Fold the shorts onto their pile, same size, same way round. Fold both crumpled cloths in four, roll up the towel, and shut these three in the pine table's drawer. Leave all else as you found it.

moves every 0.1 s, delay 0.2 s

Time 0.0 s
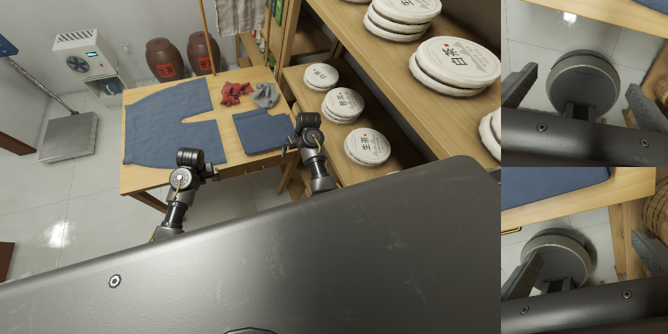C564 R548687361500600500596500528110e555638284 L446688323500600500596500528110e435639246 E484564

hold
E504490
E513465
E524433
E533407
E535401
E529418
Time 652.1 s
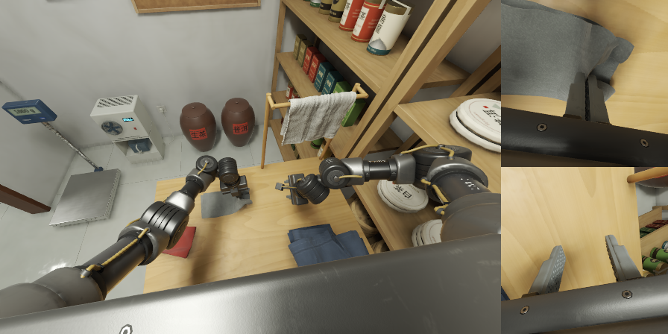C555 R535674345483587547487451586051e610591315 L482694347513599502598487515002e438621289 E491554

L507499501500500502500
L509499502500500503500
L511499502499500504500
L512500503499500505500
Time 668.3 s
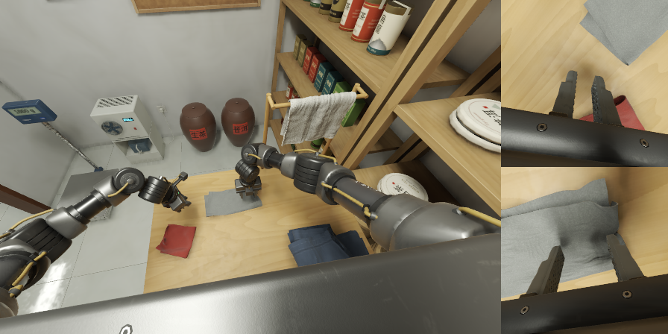C555 R493700351501600500599499517054e539605321 L428682335516595526565510425020e373610273 E491554

R496496498
R498498498
hold
hold
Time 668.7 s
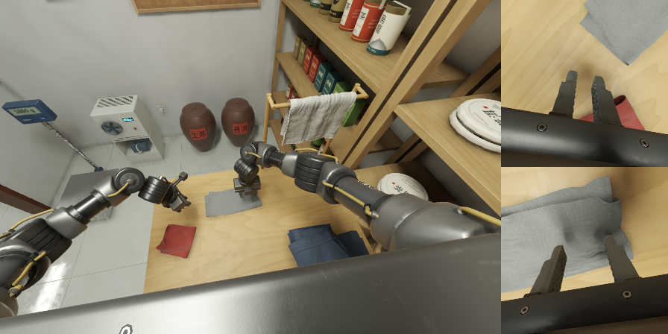C555 R491698350500600500599500517048e540605321 L428682335516595526565510425020e373610273 E491554

hold
R500501500
R501503500
R501506500
R502508501
R502509501
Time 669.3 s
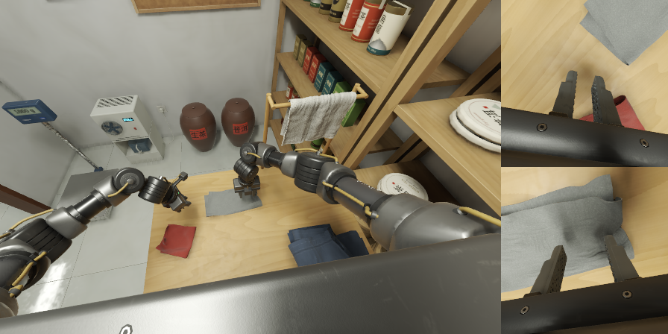C555 R491698350500600500599500517048e540605321 L428682335516595526565510425020e373610273 E491554

R503509501
R503510500
R502509501
R502508500
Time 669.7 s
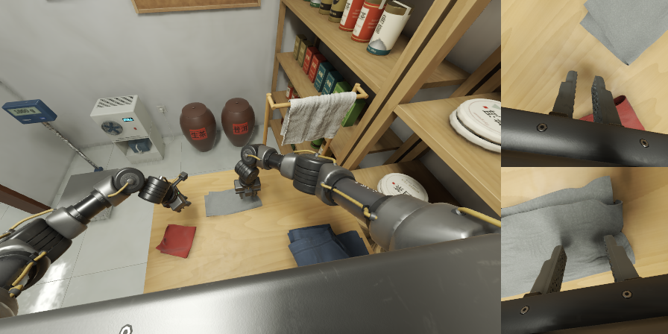C555 R492701350500600500599500517048e539606320 L428682335516595526565510425020e373610272 E491554

R501505500
R501503500
R500501500
hold
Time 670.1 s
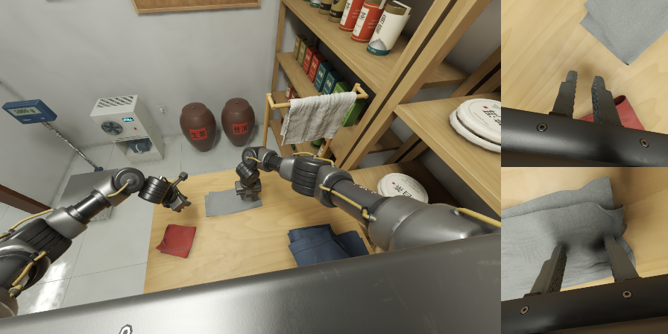C555 R493704350500600500599500517048e538607319 L428682335516595526565510425020e373610273 E491554

hold
R500500500
R500502500
R500503500
R500504500
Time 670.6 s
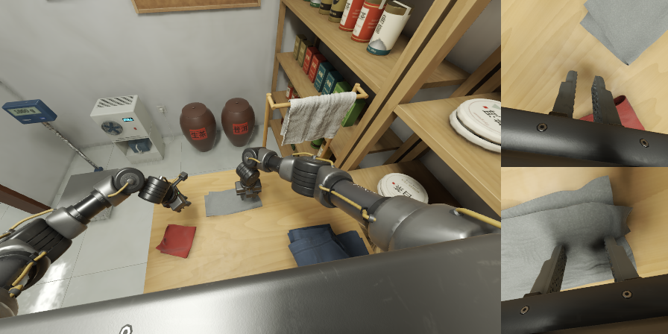C555 R493705350500600500599500517048e538607319 L428682335516595526565510425020e373610273 E491554

R500504500
hold
hold
R500503500
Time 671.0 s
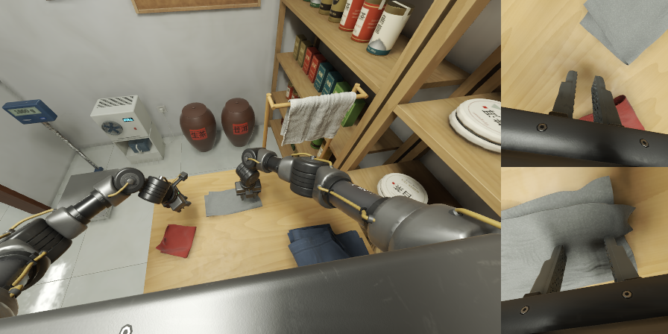C554 R493705351501600500599499517048e537607319 L427682335516595526565510425020e373610273 E491554

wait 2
R501503500499500501496
L500500500
hold
R500503500500500500500
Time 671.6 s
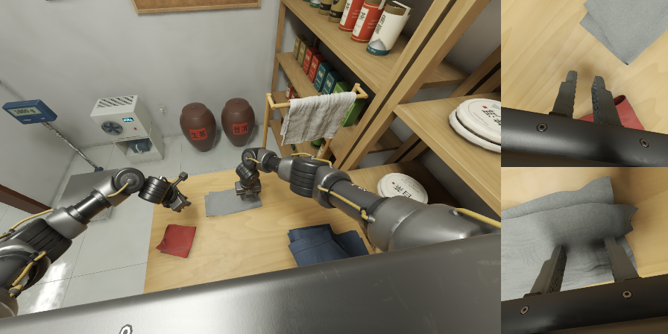C554 R493705351500600500599500517048e536607319 L428682335516595526565510425020e373610273 E491554

hold
hold
R500503500500500501496
hold
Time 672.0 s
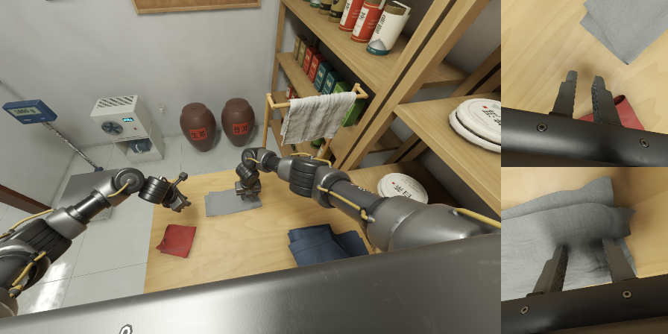C554 R493705351501600500599499517044e536607319 L428682335516595526565510425020e373610273 E491554

hold
hold
R501503500500500500495
hold
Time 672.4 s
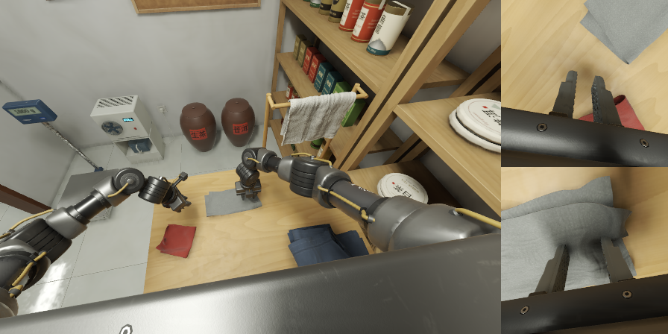C554 R493705351500600500599500517041e536607319 L428682335516595526565510425020e373610273 E491554

hold
hold
R500504499500500501496
hold
R500503499
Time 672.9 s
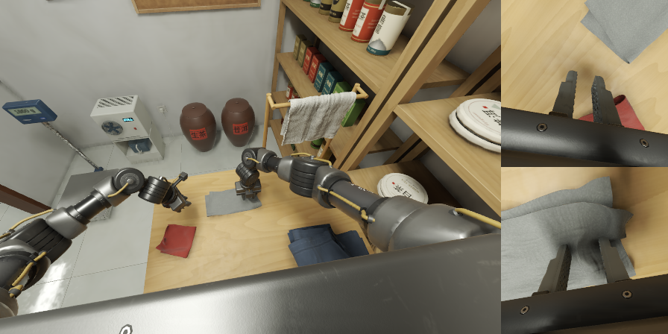C554 R493705351501600500599499517036e536607319 L428682335516595526565510425020e373610273 E491554

hold
R500503500499500500496
hold
hold
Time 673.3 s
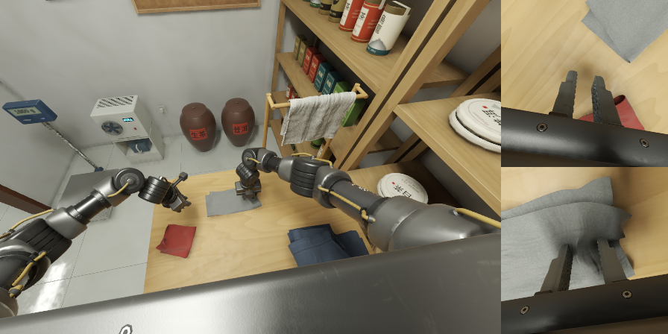C554 R493705351500600500599499517032e537607319 L427682335516595526565510425020e373610273 E491554

hold
R501504499500500501496
hold
R501503499
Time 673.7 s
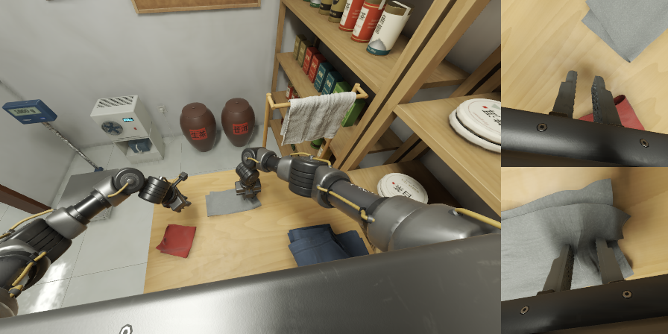C554 R493705351501600499599499517029e536607319 L428682335516595526565510425020e373610273 E491554

hold
R500504500500500500496
hold
R500503499
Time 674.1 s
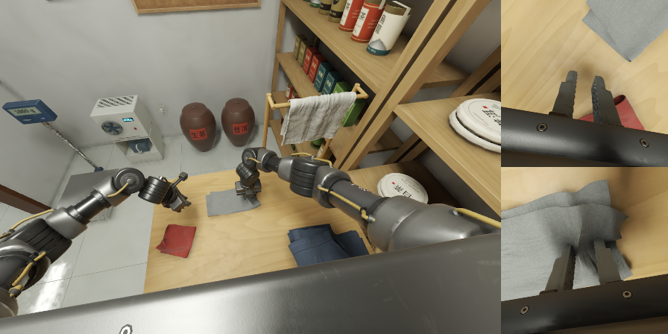C554 R493705351500600500598500517025e536607319 L428682335516595526565510425020e373610273 E491554

hold
R501503500500500501495
hold
R500504500
